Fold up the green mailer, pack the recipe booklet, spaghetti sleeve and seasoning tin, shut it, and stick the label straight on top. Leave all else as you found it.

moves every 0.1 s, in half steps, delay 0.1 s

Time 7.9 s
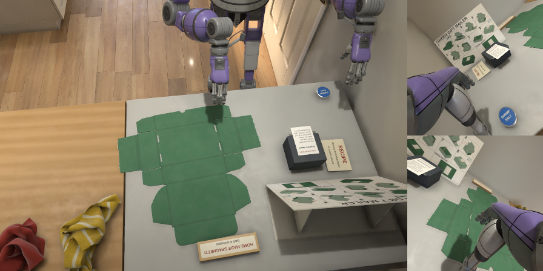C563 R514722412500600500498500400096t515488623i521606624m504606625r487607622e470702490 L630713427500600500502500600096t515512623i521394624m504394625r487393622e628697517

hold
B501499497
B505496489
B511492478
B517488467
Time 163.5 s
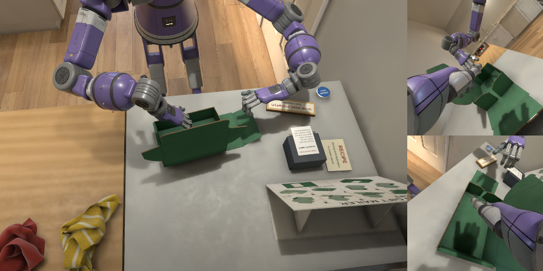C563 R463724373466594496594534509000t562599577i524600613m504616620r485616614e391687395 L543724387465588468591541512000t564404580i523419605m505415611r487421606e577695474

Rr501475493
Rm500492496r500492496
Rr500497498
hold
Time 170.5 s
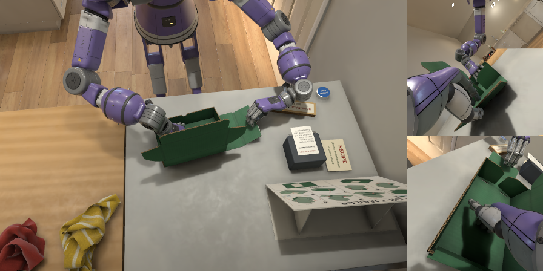C563 R465753371469595494593531517000t565596579i523581605m505583611r487579606e393699402 L543746391451579462582556511012t515472624i521444625m504446625r488447622e569707476

Li500505500
Lt501492499i500503499m500502499
Lt500496500i500502500m500501500
Lt500494500i500501500
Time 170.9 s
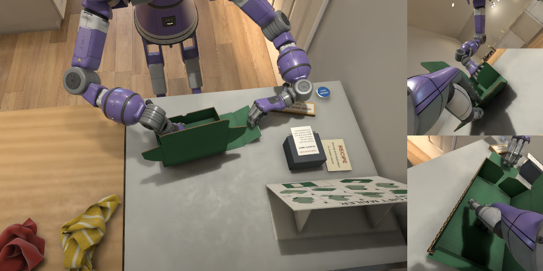C563 R465753372469595494593531517000t565596579i523581605m505583611r487579606e393699402 L543746391451579462582556511004t515469624i521449625m504450625r488449622e569707476

Lt500493498i500504498m500502499r500505500
Lt501484495i499510496m500504498
Lt503476490i499514493m500506496
L499498498501500497500t503478491i498515493
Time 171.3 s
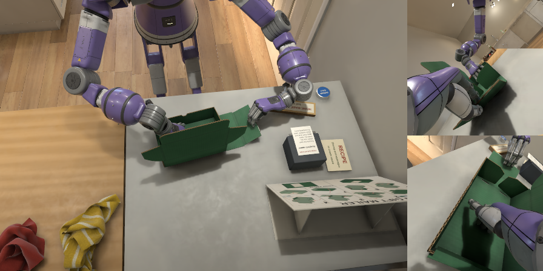C563 R465753372469595494593531517000t565596579i523581605m505583611r487579606e393699402 L543746391451579462582556511000t515466624i521449625m504451625r488452622e569707476

L490482495504498488500t502478491i497516492m501506497
L478466492509494477500i493515493m501504499
L471458492509492473500t499477491i493516493
Rm499513504 L469456489510492472500m500505498
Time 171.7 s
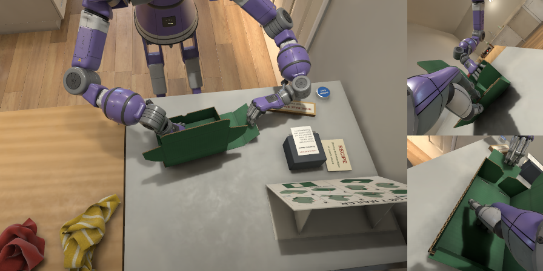C563 R465753372469595494593531517000t565596579i523581605m504584611r487579606e393699401 L541741390462585464587546516000t517464623i521451625m504453624r488453622e573702479

L463458486511492469500
L453456483510492467500
L449456483510492467500i498514493m501507496r501504497
L449458483511490469500
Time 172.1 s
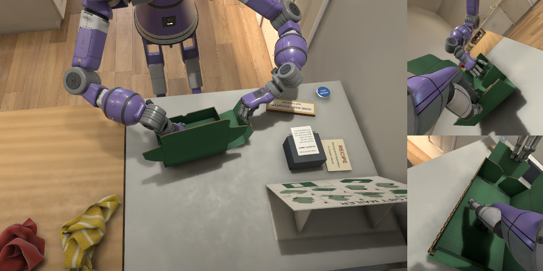C563 R465753371469595494593531517000t565596579i523581605m505584611r487579606e393699401 L533732388485594469594523523000t516465623i521452625m503452625r487452623e578695475

L446466482511490469500
L445478481510492472500
L445482481510492475500i500511494
L446486482509492477500
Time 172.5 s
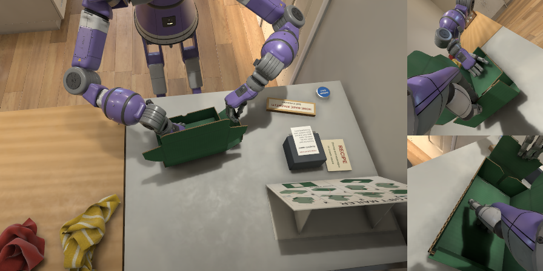C563 R465753371469595494593532517000t565596579i523581605m505584611r487579606e393699401 L522726385508597476595499530000t515465624i519453624m504452625r487451622e575695462

L449492483508492478500
Rm500513504 L449500483507492481500
L451504484507494481500
L454506484506494484500t503477491i500510496r502509496
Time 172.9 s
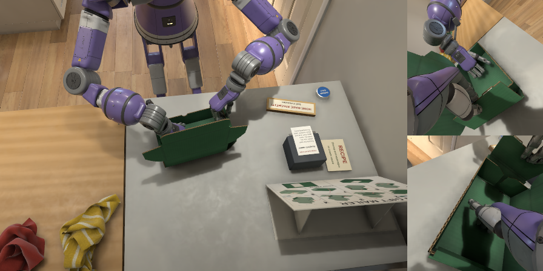C563 R465753371469595494593531517000t565596579i523581605m505584611r487579606e393699401 L514724382523595481593484534000t514465624i519453624m503451625r487449623e569697451

L472506490503496491500
Rm499512504
L499504498
hold
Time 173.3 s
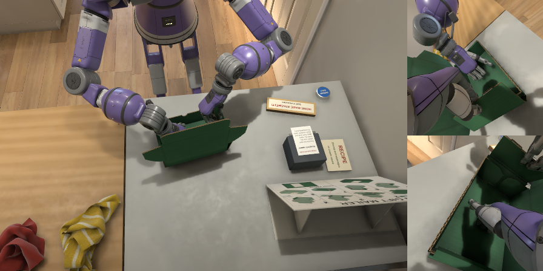C563 R465753371469595494593531517000t565596579i523581605m505584611r487579606e393699401 L508724380532593484590475536000t514466624i520454624m503451625r487448624e564698442

hold
L502506499t503483494i500507497m501507496r501508496
Lt501494499i500502499m500502499r500503499
Lt500501500i500499500m500499500r500499500
Li500498500m500498500r500498500
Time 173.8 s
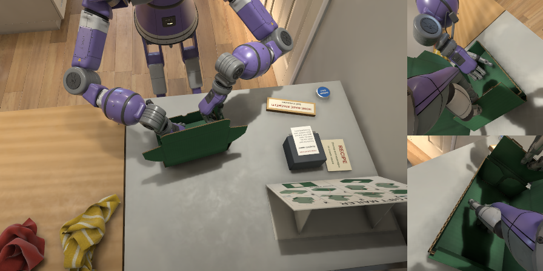C563 R465753371469595494593531517000t565596579i523581605m505584611r487579606e393699401 L508724380532593483590476536000t514467624i520453624m503451626r487448624e564698443

Lt500501500i500498500m500498500r500498500
Lt500501500i500497500m500498500r500498500
Rm499511504 Lt501505500i500492501m500493500r501494499
Lt501510500i500485501m500486500r501487498
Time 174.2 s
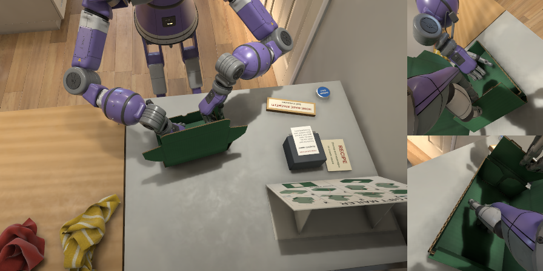C563 R465753371469595494593531517000t565596579i523581605m505584611r487579606e393699401 L508724380532593484590476536004t513469624i520451624m503448626r487445624e564698443

Lt502509500i501487501r501489499
Lt502506500m501493500r500494499
Lt502502500i501496500
Lt502500500
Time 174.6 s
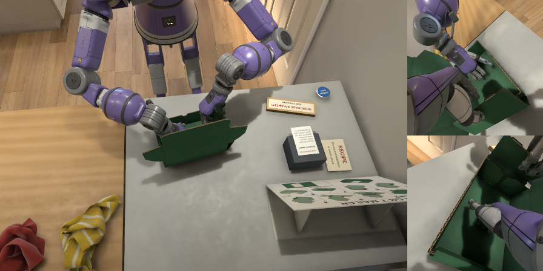C563 R465753371469595494593531517000t565596579i523581605m505584611r487579606e393699401 L508724380531594484590476536030t514480624i521436625m504435626r488434622e564698443

L503500501501500502500t502504500i500494500m500495500r500496500
L517486504497504514500t502509500i500490501m500489500r500490500
L536472508493508526500t501516499i500485500m500485500r500487500
L555468515489508531500t501518499i500486500m500486500r500486500
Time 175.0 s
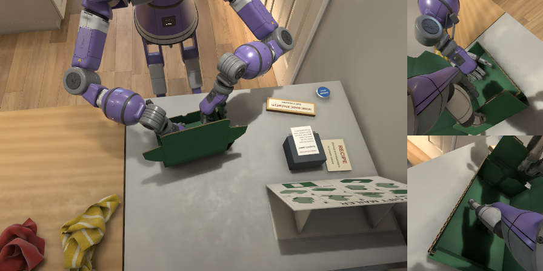C563 R465753371469595494593531517000t565596579i523581605m505584611r487579606e393699401 L510722381525595482592482535045t516488624i521427626m504427626r488427622e568697448

L567472519488508529500t500514499
Rm499511504 L583480522491508527500t499502500
L598488523492506524500t498493501
L603498524494504520500t499491501
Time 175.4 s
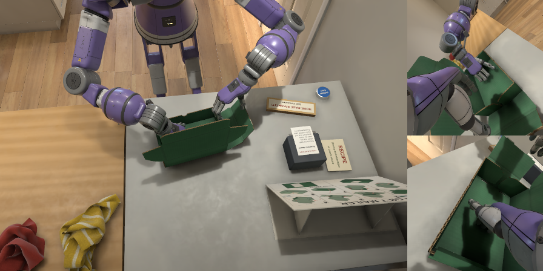C563 R465753371469595494593531517000t565596579i523581605m505584611r487579606e393699401 L524717385503596474596505529070t516501624i521416625m504416626r488416622e579691467

L604508521495504518500t499492501
L597520518496506517500t500495500
L588534515495504515500
L566558507496504512500
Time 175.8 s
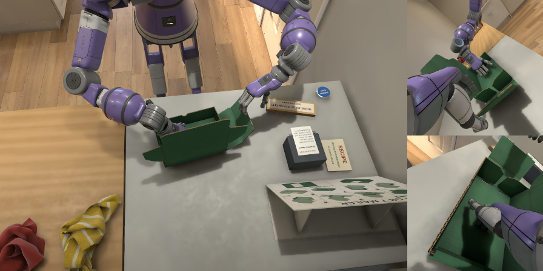C563 R465753371469595494593531517000t565596579i523581605m505584611r487579606e393699401 L545719389489595470595519525060t515492625i521416625m504416626r488415622e582687479

L544578502497504509500
Rm499510504 L521556499499502506500
L506524498
hold
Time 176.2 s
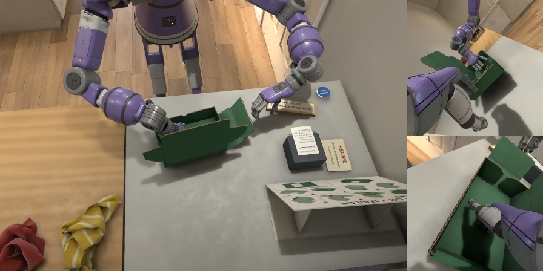C563 R465753371469595494593531517000t565596579i523581605m505584611r487579606e393699401 L553730390482593468594526523060t515491624i521416625m504416626r488415622e580691480

L499502498
L498504497500500500500
L476516489499500503500
L453526483497502507500
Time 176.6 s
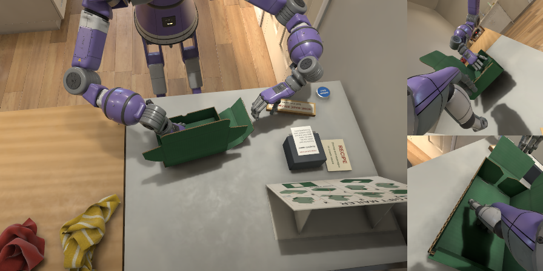C563 R465753371469595494593531517000t565596579i523581605m505584611r487579606e393699401 L552731390482593468594526523060t515491624i521416625m504416626r488415622e579693479

L448514479495502508500
L448500479496502505500
L446494475495502503500m500499500
L438498471493502504500
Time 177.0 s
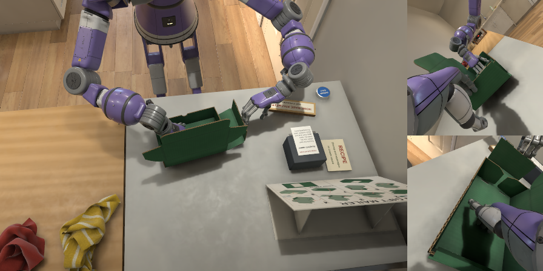C563 R465753371469595494593531517000t565596579i523581605m505584611r487579606e393699401 L542733386478591466593531521060t515491624i521416625m504416625r488415622e577697477

L427504464490502506500e478526474
L420506461488502508500
L428516466489504512500
L441526471488508518500
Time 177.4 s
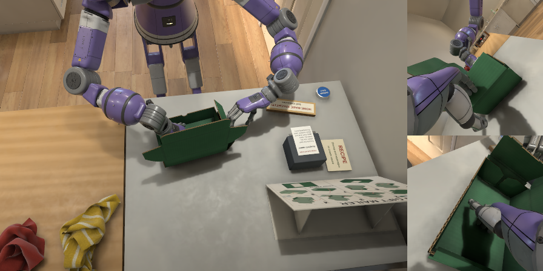C563 R465753371469595494593531517000t565596579i523581605m505584611r487579606e393698402 L525733379472587459591537517060t515491624i521417625m504416625r488415622e570704470

L459530477487510525500
L468528483490510528500t500497500i500502500m500503500r500503500
L463524495495506518500t500495500i501505500m500505500r500505500
L463516505501500502500t500495500i501505500m500505500r500505500
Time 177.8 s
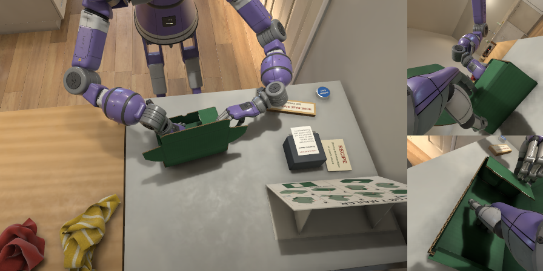C563 R465753371469595494593531517000t565596579i523581605m505584611r487579606e393698402 L516737375456578456585553508059t515490624i520417625m504416625r488416622e563711467

Rm500511503 L477512505506496491500t500495500i501499500m500505500r500505500
L493510497509494485500t500496500m500505500r500505500
L501510490512492478500t500501500m500505500r500505500
L500512488515490471500m500502500r500505500
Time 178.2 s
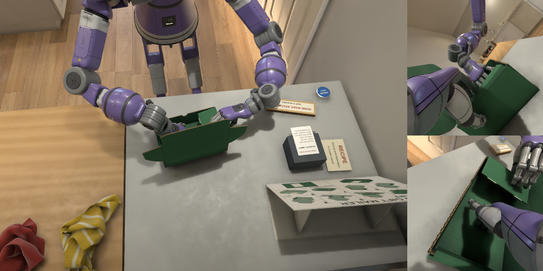C563 R465753371469595494593531517000t565596579i523581605m505584611r487579606e393698402 L511739375461582458587547512049t515484624i521418625m504423625r488424622e563711467

L500512488516488466500t500494499i500505500r500502500
L502512489516488466500t500492499
L502512489518490469500
L502512489521490470500t500495500i500504500m500504499r500502500
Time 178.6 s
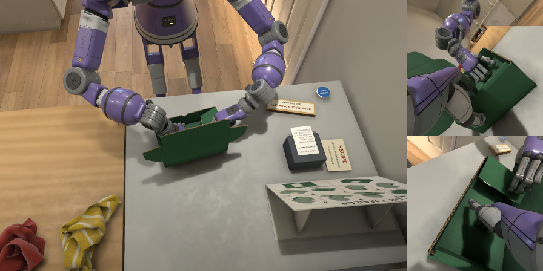C563 R465753371469595494593531517000t565596579i523581605m505584611r487579606e393698402 L512742374483592464594526523043t515481624i521421625m504424625r488427622e565707463

Rm499510504 L502512489520492473500i500504500m500504499
L503512491518492476500t500496500i500504500m500504499r500503500
L507512493515496486500t500496500i500503500m500504500
L510512494511498495500t500496500i500503500r500502500
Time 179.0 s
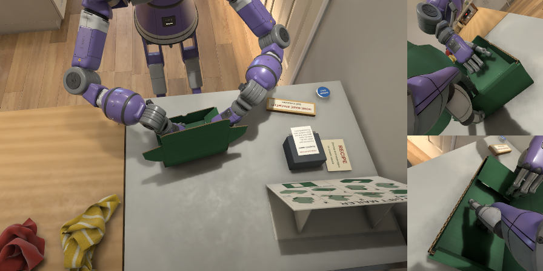C563 R465753371469595494593531517000t565596579i523581605m505584611r487579606e393698402 L513744373505597478595502531035t515476624i521425625m504427625r488429622e564705453

L510512494508500502500t500497500i499503500m500504500r500502500
L508510495t500497500i499504500m500504500r500503500
L507508496503500501500t500497500m500504500r500503500
Lt500497499i500504499m500504499r500501500
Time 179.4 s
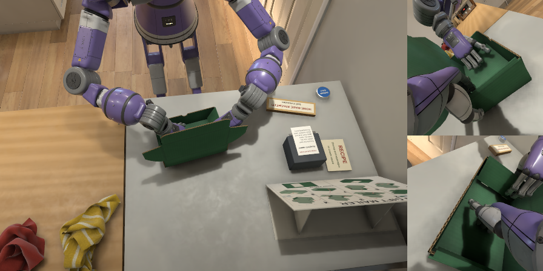C563 R465753371469595494593531517000t565596579i523581605m505584611r487579606e393698402 L515746372505598483595501531029t516472624i521428625m504430625r488431622e563704452

Lt500497499m500505499r500501500
R501502497500500500500 L502502499500500500500r500501500
Rm499509504 Lm500504500
R502504499 Lt500497499i500502500r500502500
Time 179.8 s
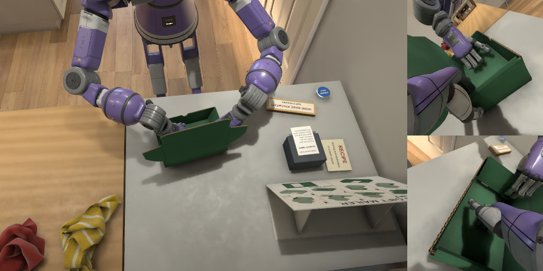C563 R465753371471595493594530517000t565596579i523581605m505588613r487579606e392698402 L515746372505598483595500531024t515471623i521430625m504432625r488433622e563704452

Rm500505501 Lt500494499i500502500
Rm500504501 Lt501493499i500503500m500503500r500502499
R498508501500500504500m500504500 Lt501492498i500504499m500504499r500502499
R497518502501500509500m500503500 L499504498t501490497i500505499m500505499
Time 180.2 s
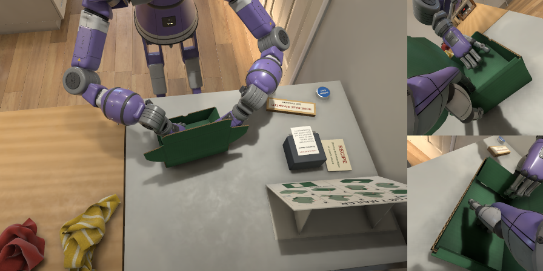C563 R465753371470595493594530517000t565596579i523581605m505587613r487579606e393698402 L515746372505598483595501531023t515470624i521431625m504433625r488435621e564704452

R493524504503502512500 L500506500t501489497i500505499r500501500
R493522504502502511500m500503502 L500508500t501488497m500505499
R491522504m500503503 L503508501t501487496i500505499
Lt502486496i500506499m500506498r500502500
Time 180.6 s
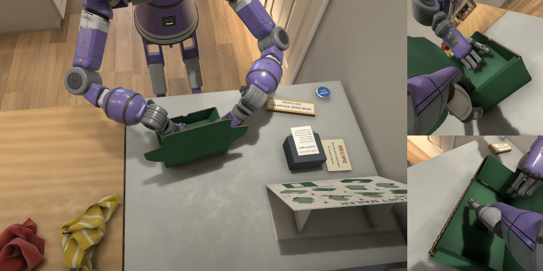C563 R465753371468595494593532516000t565596579i523581605m504586610r487579606e394698401 L515746372505598483595501531021t515469623i521433625m504434625r488435621e563704452

Rm500502503 Lt502486496i500507499
Lt502485496i500508498m501507498
Rm501502504 Lm501507498r500503499
Rm501502504 L499506498t503485495
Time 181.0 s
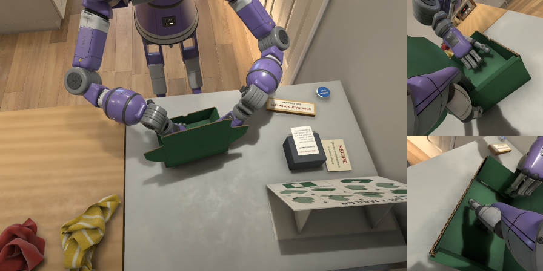C563 R466754371469595493594532516000t565596579i523581605m504585610r487579606e394699401 L515747372505598483595501531019t515468623i521434625m504434625r488435622e564705452

hold
R489518502m501501504 Lt503481493i500510497m500508497
R491506504 Lt503480493m500509497
R491496504m501501504 Lt503479492i499511497r500503499
